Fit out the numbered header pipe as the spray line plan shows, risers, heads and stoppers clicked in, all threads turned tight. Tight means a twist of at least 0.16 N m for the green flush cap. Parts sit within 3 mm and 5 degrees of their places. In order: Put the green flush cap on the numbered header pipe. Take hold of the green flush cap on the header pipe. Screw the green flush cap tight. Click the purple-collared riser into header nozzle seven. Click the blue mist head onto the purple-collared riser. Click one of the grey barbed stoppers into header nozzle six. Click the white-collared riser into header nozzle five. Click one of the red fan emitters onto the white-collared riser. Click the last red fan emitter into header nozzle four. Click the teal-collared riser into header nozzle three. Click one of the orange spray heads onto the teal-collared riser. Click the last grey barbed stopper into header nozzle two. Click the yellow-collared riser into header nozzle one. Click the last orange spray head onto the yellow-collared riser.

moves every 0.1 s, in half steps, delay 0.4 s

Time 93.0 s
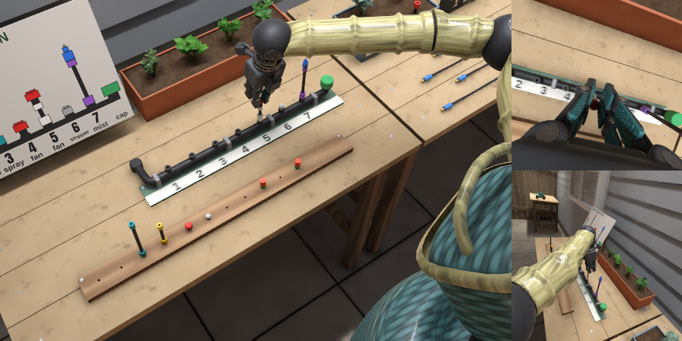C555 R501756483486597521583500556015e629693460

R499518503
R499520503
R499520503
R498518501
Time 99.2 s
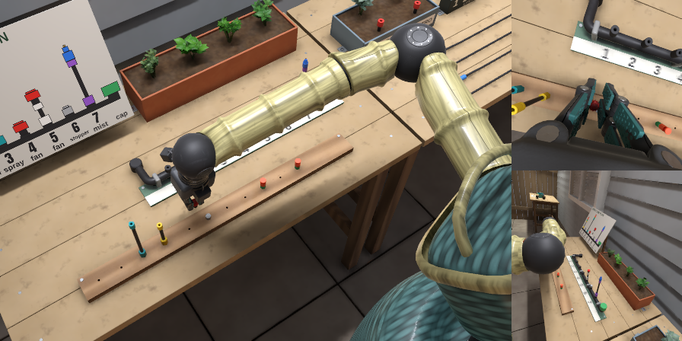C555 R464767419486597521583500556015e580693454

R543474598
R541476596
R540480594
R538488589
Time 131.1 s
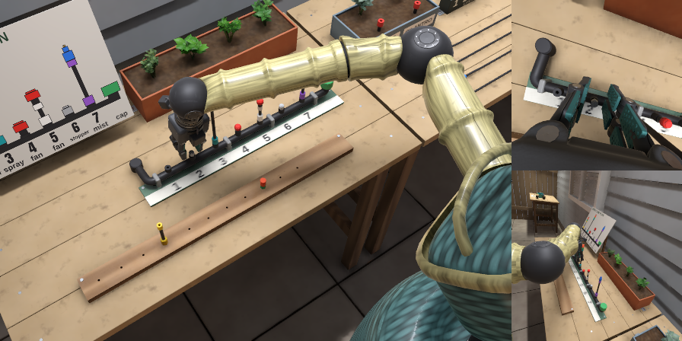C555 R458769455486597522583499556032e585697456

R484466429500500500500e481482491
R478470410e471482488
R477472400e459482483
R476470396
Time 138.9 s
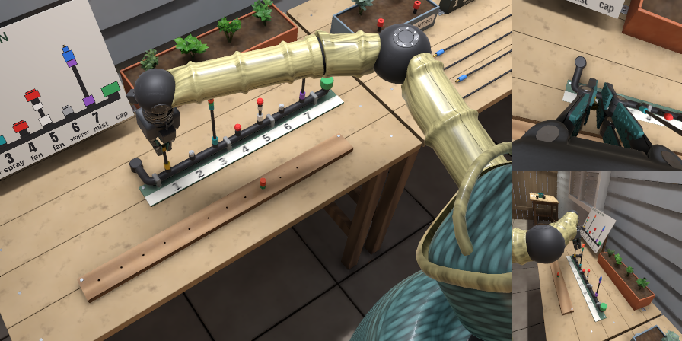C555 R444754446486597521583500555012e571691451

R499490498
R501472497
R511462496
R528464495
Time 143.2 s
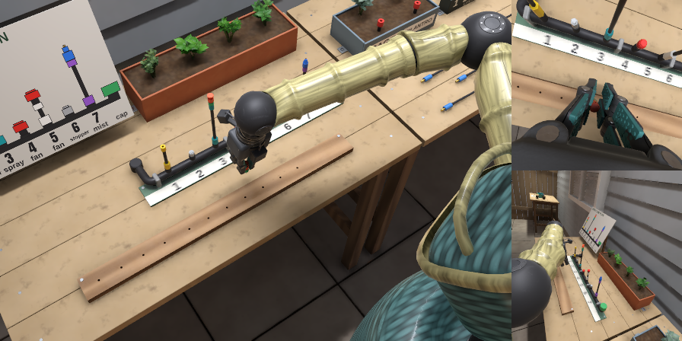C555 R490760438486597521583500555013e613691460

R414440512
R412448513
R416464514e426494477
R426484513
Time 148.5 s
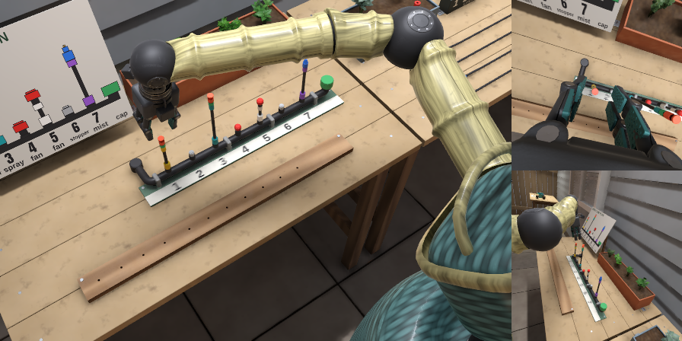C555 R447731441486597521583500555058e575678449

hold
R501500497
hold
hold
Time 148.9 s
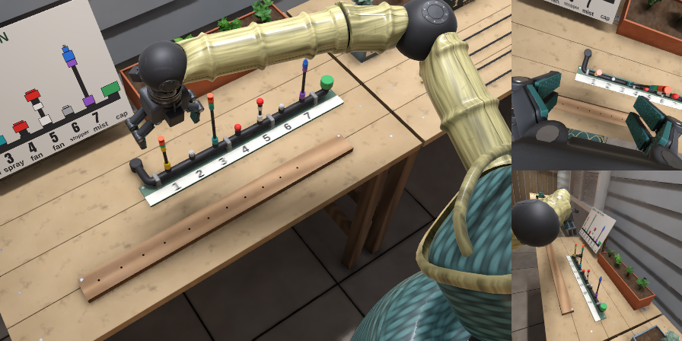C555 R453724432486597522583500556112e578673449

hold
hold
hold
hold
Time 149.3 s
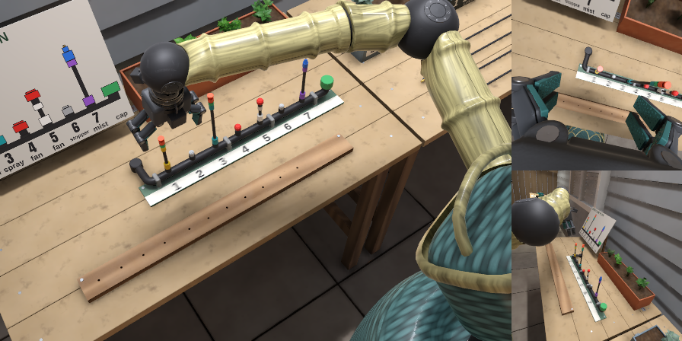C555 R454724431486597521583500556112e579672449

hold
hold
hold
hold
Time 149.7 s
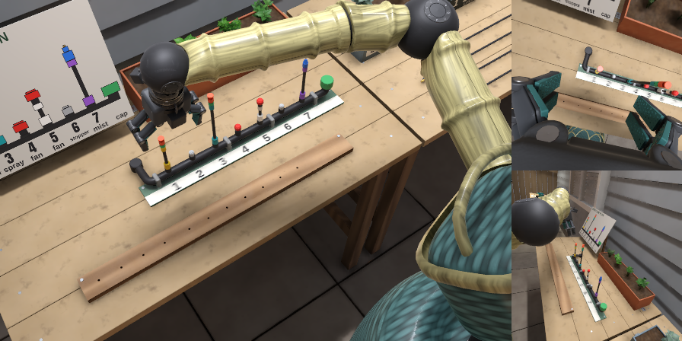C555 R454724431486597521583500556112e579673449

hold
hold
hold
hold
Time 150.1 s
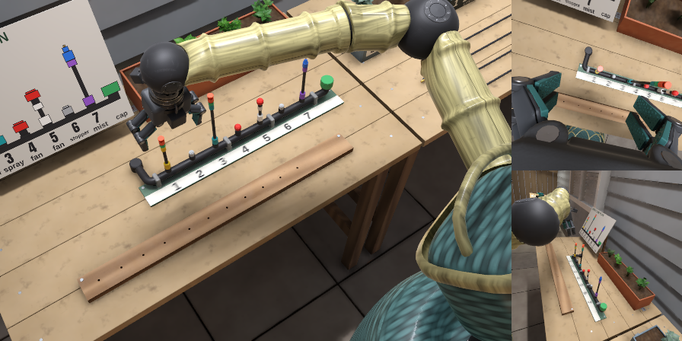C555 R454724431486597521583500556112e579673449

done
